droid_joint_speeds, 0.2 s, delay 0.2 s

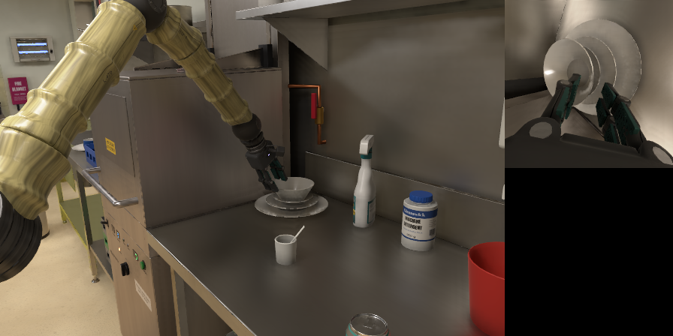R joints 136 12 -19 90 -14 -15 118, 870 -570 1017, 42 -30 -86, -69 51 -51, 40. Torso joints 638. Camera -425 -712 1425, 95 16 -27, 15 -99 -4

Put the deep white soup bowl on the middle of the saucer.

[0.28, -0.09, -0.02, 0.20, -0.02, -0.09, 0.02, 0.29, 0.003]
